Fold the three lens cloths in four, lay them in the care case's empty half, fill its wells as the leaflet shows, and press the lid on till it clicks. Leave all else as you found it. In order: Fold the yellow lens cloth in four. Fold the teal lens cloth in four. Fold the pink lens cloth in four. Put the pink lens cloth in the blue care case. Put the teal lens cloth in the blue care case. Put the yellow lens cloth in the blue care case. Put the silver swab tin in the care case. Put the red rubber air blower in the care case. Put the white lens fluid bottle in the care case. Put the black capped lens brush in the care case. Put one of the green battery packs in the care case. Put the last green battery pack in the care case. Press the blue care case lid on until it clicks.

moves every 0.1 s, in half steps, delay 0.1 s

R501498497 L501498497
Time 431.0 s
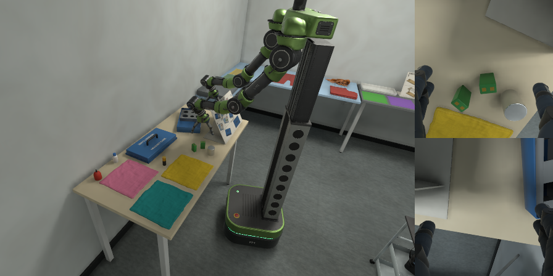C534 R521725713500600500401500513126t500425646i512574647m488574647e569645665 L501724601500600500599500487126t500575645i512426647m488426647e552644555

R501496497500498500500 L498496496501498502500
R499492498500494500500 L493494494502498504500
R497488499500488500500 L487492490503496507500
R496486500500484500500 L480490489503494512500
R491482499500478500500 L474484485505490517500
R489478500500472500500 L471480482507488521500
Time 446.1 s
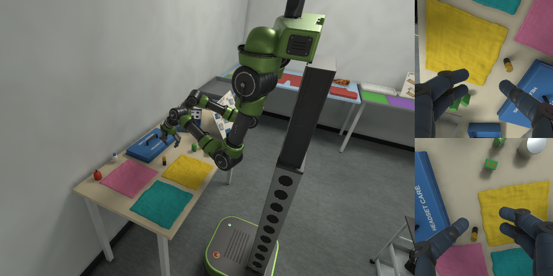C534 R472695565500600500588500452040t500471646i512528646m488528646e571658542 L455695517505599511404502526040t500529646i512472647m488472647e532658450

R501502467 L479500481483522512500
R502502475500496500500 L483500486486518508500
R502500480 L489500489489512505500
L495498493494508502500
hold
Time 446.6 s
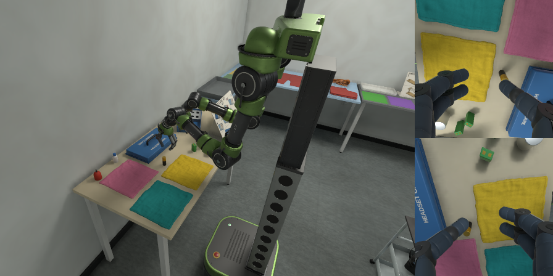C534 R472695559500600500589500455040t500471646i512528646m488528646e571658541 L451695514501600500407500538040t500529646i512472647m488472647e530658451

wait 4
R503500501
L503500501
hold
hold
hold
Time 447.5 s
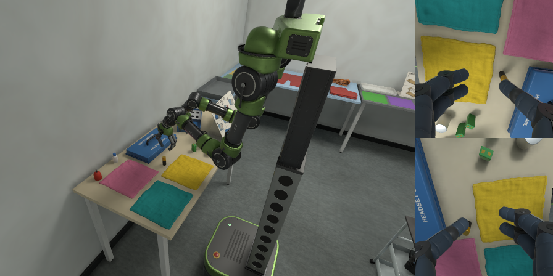C534 R472695559500600500589500455040t500471646i512528646m488528646e571658541 L451695514500600500408500539040t500529646i512472647m488472647e530658451

R502500499
R502508499e500508500 L502506499e498508501
R502520499e500522500 L502520499e498522501
R502538499e500538500 L502538499e500538500
R502552499e500548500 L502552499e500548500
R502562499e502552499 L502562499e502552499
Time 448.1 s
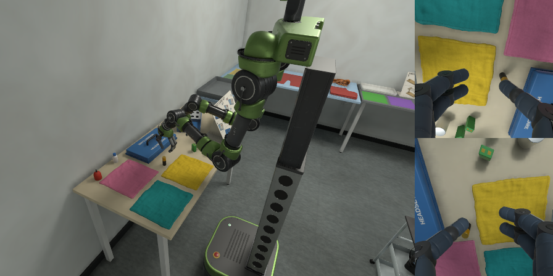C534 R472703559501600500589500455040t500471646i512528646m488528646e571663541 L451703514500600500408500539040t500529646i512472647m488472647e530663451

R502558499e502552499 L502558499e500552500
R502552499e500552500 L502552499e500552500
R502548499e500552500 L504550498e498552501
R502548499e498552501 L504550498e498552501
R502550499e498552501 L502550499e498552501
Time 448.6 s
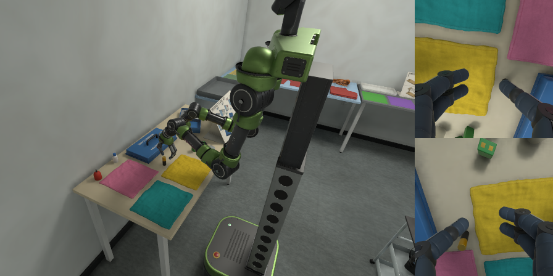C534 R472714559500600500589500455040t500471646i512528646m488528646e572675541 L451714514500600500408500539040t500529646i512472647m488472647e531675450

R502550499e498552501 L502550499e498552501
R500546500e498552501 L502544499e499552503
R502534499e496548502 L502534499e497548503
L502518499
R502506499
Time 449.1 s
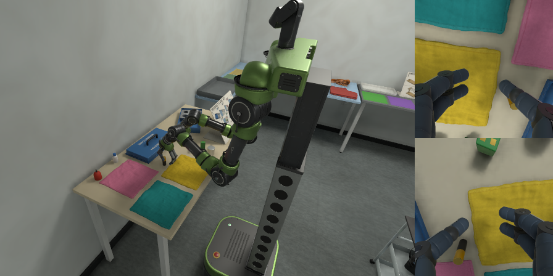C534 R472723559500600500589500455040t500471646i512528646m488528646e571685541 L451723514500600500408500539040t500529646i512472647m488472647e530685450

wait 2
R502500499
hold
R502500499
R502506499 L502506499
R502512499 L502512499
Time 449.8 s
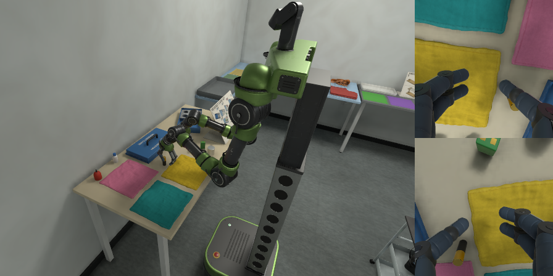C534 R472723559500600500589500455040t500471646i512528646m488528646e571686541 L451723514500600500408500539040t500529646i512472647m488472647e530685450

R502524499501498502500 L502524499
R501532497 L502532499
R503542497 L501544497
R501548497 L501550497
R502552499 L501554497
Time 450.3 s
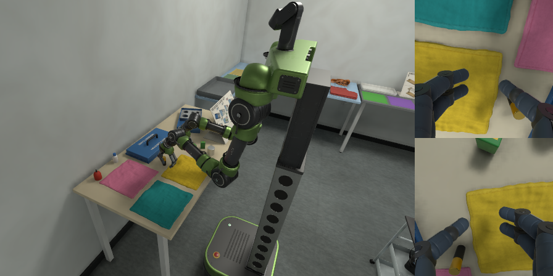C534 R472731559500600500590500456040t500471646i512528646m488528646e573686541 L451731514501600500408500539040t500529646i512472647m488472647e531686450

R502554499498498501500 L502554499499502503500
R503556497 L502554499
R503554497 L502554499
R501550497 L502550499
R502542499 L501544497
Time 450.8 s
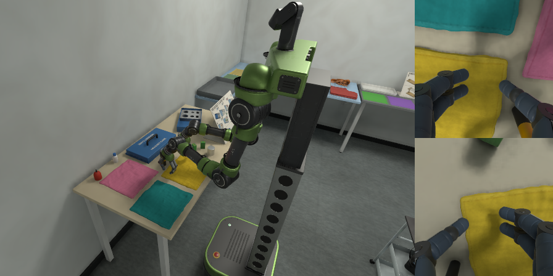C534 R472744559500600499590500456040t500471646i512528646m488528646e574686541 L451744514500600500408500540040t500529646i512472647m488472647e532686449

R502532499 L501532497
R502524499 L501522497
R502512499501498502500 L502512499
hold
R502500499
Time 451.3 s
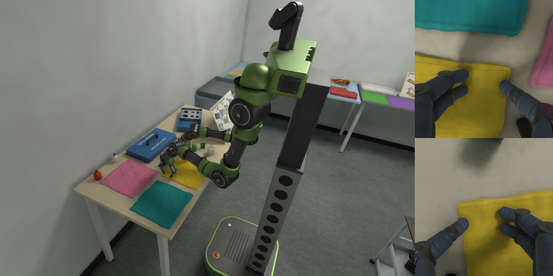C534 R472748559499600500590500457040t500471646i512528646m488528646e574686541 L451748513500600500408500540040t500529646i512472647m488472647e532686449

R502500499500500500500
hold
hold
R502500499 L502502499
R502502499 L502504499
R502506499 L502506499
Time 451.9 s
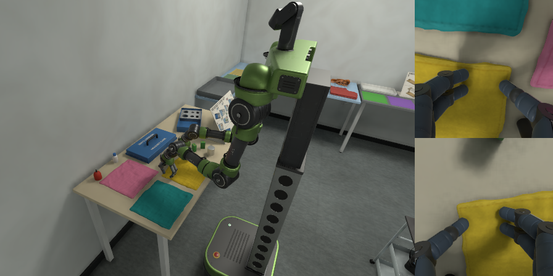C534 R472748559500600500590500457040t500471646i512528646m488528646e574686541 L451749513500600500408500540040t500529646i512472647m488472647e532686449

R502506499 L500506500
R499506498 L500506500
R501508497
Rt500499500
R502506499i500500501 L502504499
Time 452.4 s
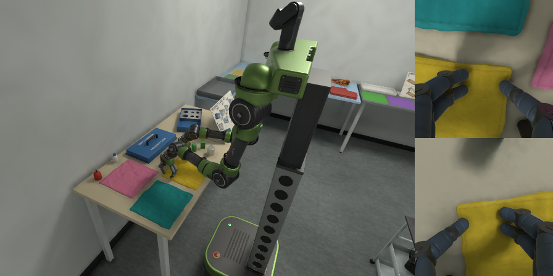C534 R472749559499600500590501457040t500471645i512528646m488528646e574686541 L451749514499600500408500540040t500529646i512472646m488472647e532686449

Lt500501500
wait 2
R502504499
hold
Li500500501
hold
Rt500499500
hold
Rt500503500i500496500m500496500 Lt500496500i500504500m500504500
Rt500505500i500495500 Lt500495500i500505500m500505500
Rm500496500 Li500505500
Rt500505500i500496500m500496500 Lt500495500i500505500m500505500
R502506499t500504500i500496500m500496500 Lt500495500i500505500m500505500
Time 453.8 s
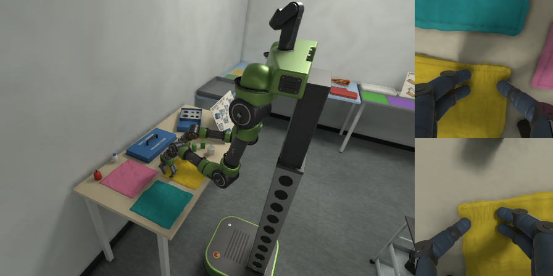C534 R472749559499600500590500457032t500475645i512524646m488524646e573686541 L451749514499600500408500540031t500525645i512476646m488476646e532686449

Rt500504500i500496500m500496500 Lm500505500
Rt500504500i500496500m500496500 Lt500496500i500504500m500505500
Rt500504500m500496500 Lt500496500i500504500m500505500
Rt500504501i500497501m500496501 L502506499t500496500i500504500m500505500
Rt500504501i500497501m500496501 Lt500496500i500504500m500505500
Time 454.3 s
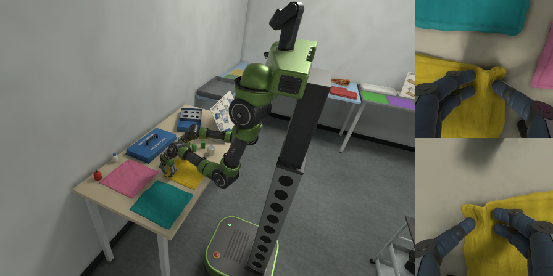C534 R472749559499600500590501457019t500482645i512518646m488518646e573686541 L451749514499600500408499540017t500517645i512483646m488484646e532686449

Rt500504500i500497501m500495500 L501504497t500496500m500504500
Rt500506500i500496501m500494500 Lt500496501i500503501m500504501
R504506500t500505500i500496500m500494500 Lt500496501i500503501m500504501
Rt500505500i500495500m500495500 Lt500496500i500504500m500505500
Rt500505500i500496500m500494500 L504506498t500495500i500505500m500506500
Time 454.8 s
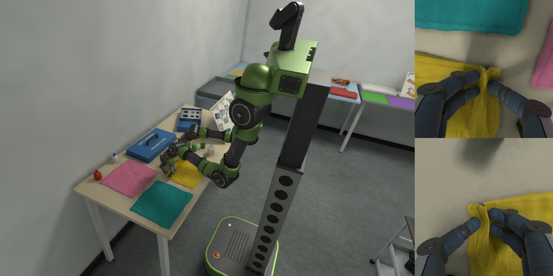C534 R472749559499600500590501457006t500489645i512513646m488511647e573686541 L451749514499600500408499540006t500512646i512488646m488490647e532686449

R504504498t500505500i500496501m500495500 Lt500495500i500504500m500506500
Rt500505500i500496501m500495500 Lt500495500i500504500m500505500
R504506498t500505500i500495500m500494500 Lt500499500i500505500m500506500
Rt500501499i500494499m500493499 Lt500500499i500505500m500504499
Rt500501499i500494499m500497499 L501506497i500506500m500502499
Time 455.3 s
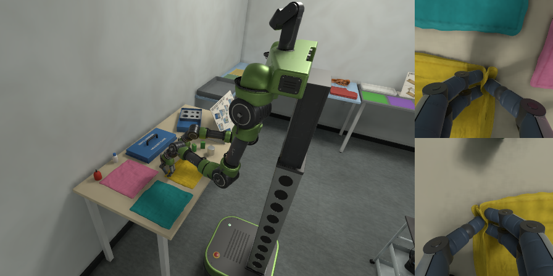C534 R472748559499600500590501457000t500492647i512508647m488507648e574686541 L451748514499600500408499540000t500510646i512492647m488495648e532686449

Ri500493499 Li500507499
R503506501i500499499m500497498 Lt500498499i500502499m500503499
Rt500513494i500491496m500488495 L502504499t500487494i500509495m500511495
Rt500523487i500483491m500480490 Lt500476487i500517490m500519490
Rt500530480i500476486m500474485 Lt500470482i500523487m500524486
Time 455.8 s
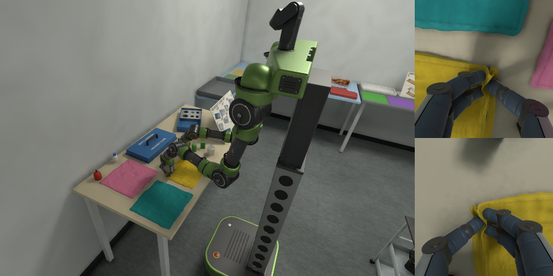C534 R472749559499600500590501457000t500492646i512507647m488505647e573686541 L451749514499600500408500540000t500510645i512495646m488496647e532686449

Rt500529481i500477487m500475486 L503504497
hold
L501504497
hold
hold
R502506499 L501506497
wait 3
L501504497
hold
R504506500 L501506497
hold
hold
L501504497
hold
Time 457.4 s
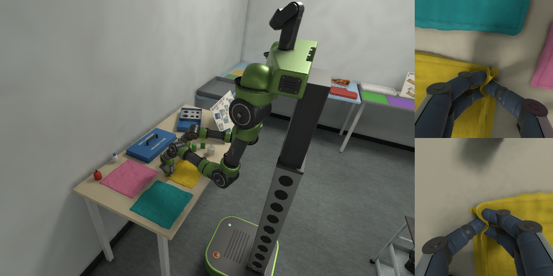C534 R472749559499600500590501457000t500493645i512506646m488504647e574686541 L451749514499600500408499540000t500508644i512495646m488497646e532686449

hold
L501506497
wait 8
R504502500 L503500497
R504496500 L503496497
R506488499 L505486496
R506480499503500501500 L505478496501502502500
R509470496 L508468494502502504500
R513464495503502503500 L512464493502500504500
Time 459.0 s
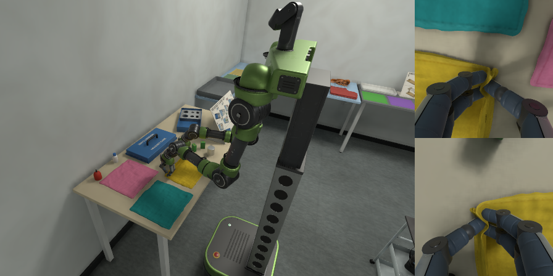C534 R472747559499600500590501457000t500493645i512506646m488504647e575686540 L451747513499600500408499540000t500508644i512495646m488497646e533686448

R517458493504502505500 L518460490502500506500
R518458492505500507500 L519458490503500507500
R526460489503500507500 L525460487503500507500
R529464487504500509500 L529464486504500509500
R535466485504500509500 L532468484504500509500
